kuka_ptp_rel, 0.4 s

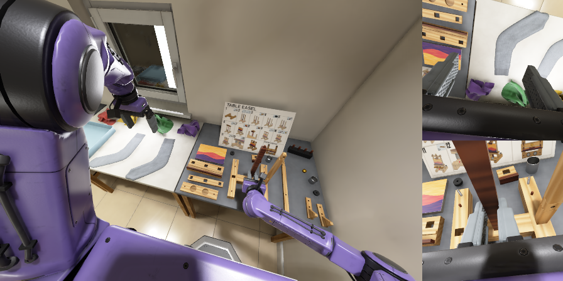R joints 29 41 105 116 -48 84 62, 493 -109 125, 87 0 -49, 0 -100 0, 19. L joints 158 -15 -32 109 48 -73 -19, 447 370 404, 0 0 -100, 0 100 0, 94. Torso joints 816. Base. Camera 125 18 788, 63 15 -77, 23 -97 0

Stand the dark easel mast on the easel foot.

R: PTP_REL {A1 -1.64, A2 -0.71, A3 0.76, A4 -1.61, A5 -0.89, A6 -1.58, A7 0.85}
R: GRIP(0.0)
